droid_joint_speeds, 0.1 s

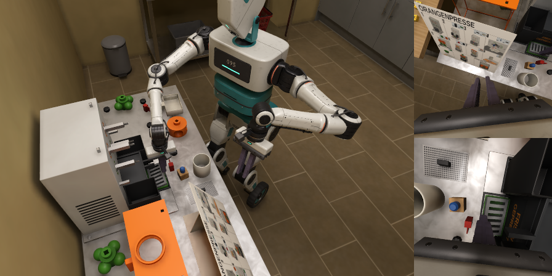R joints 78 7 -97 57 -98 77 -12, 555 -46 71, 2 -2 -100, 90 -43 3, 0. L joints 102 69 -85 114 -91 93 45, 459 329 316, 26 1 -97, 1 -100 -1, 17. Torso joints 364. Base. Camera 987 642 1190, -48 -45 -75, -68 73 0

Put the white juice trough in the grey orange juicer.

[0.01, 0.02, -0.09, 0.05, -0.20, -0.15, 0.11, 1.00, 0.00, 0.00, 0.00, 0.00, 0.00, 0.00, 0.00, 0.87, 0.000, 0.000, 0.000, 0.00]
